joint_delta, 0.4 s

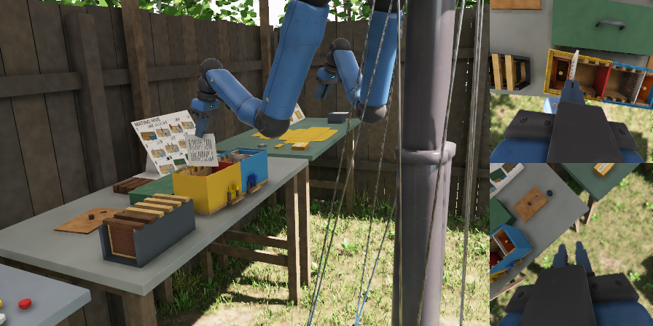R joints 35 7 133 10 -109 -11, 448 -433 343, 51 -16 -85, -31 -95 0, 19. L joints -10 19 104 -6 -106 18, 582 148 270, 30 5 -95, 18 -98 0, 3. Torso joints 825. Base. Camera -438 1061 505, 65 -72 -25, -75 -66 -6

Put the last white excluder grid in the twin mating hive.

L501498482501520502497 B500500500
